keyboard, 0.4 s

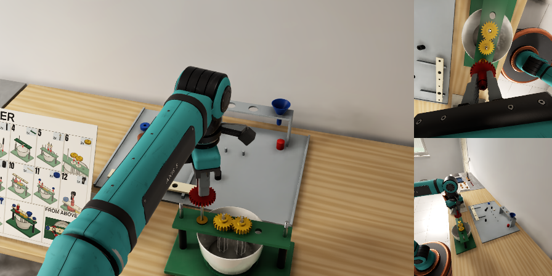R -9 724 751, -1 100 0, 19 0 -98, 16. Base. Camera 1801, 0 62 78, 100 0 0

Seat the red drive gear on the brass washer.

> f5 x4
